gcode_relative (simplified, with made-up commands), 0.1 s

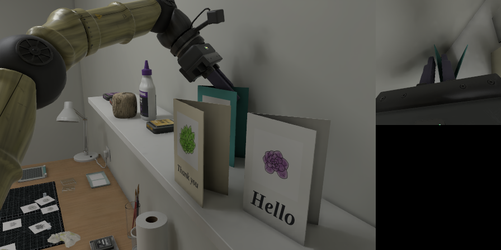R 576 323 1480, 51 -48 -71, -69 -73 0, 15. Camera 217 -221 1604, 41 87 -27, 90 -43 0

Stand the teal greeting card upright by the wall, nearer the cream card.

G91 G1 X-2.1 Y1.9 Z3.6
